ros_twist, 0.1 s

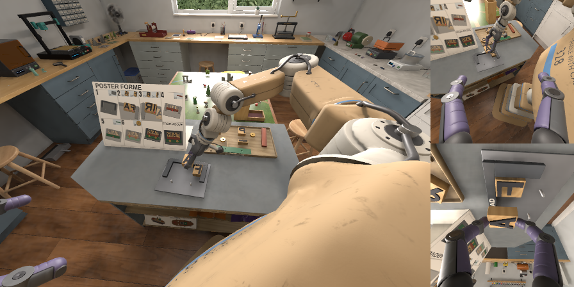R 412 -210 78, 37 30 -88, -63 77 0, 45, tips 0 -31 146, 0 30 147. L 262 87 346, 12 -77 -63, -95 -28 16, 126, tips 0 75 146, 0 -74 147. Base. Head -42 47. Camera 79 -53 545, 51 -46 -73, -67 -74 0

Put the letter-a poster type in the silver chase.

right_twist: {linear: {x: -0.020, y: 0.036, z: -0.047}, angular: {x: 0.00, y: 0.00, z: 0.00}}
right_gripper: {position: 0.030}
right_thumb: {thumb_x: 0.000, thumb_y: 0.000, thumb_z: 0.000}
right_index: {index_x: 0.000, index_y: 0.000, index_z: 0.000}
left_twist: {linear: {x: 0.000, y: 0.000, z: 0.000}, angular: {x: 0.00, y: 0.00, z: 0.00}}
left_gripper: {position: 0.126}
left_thumb: {thumb_x: 0.000, thumb_y: 0.000, thumb_z: 0.000}
left_index: {index_x: 0.000, index_y: 0.000, index_z: 0.000}
cmd_vel: {linear: {x: 0.000, y: 0.000}, angular: {z: 0.00}}
head: {pan: 0.00, tilt: 0.00}
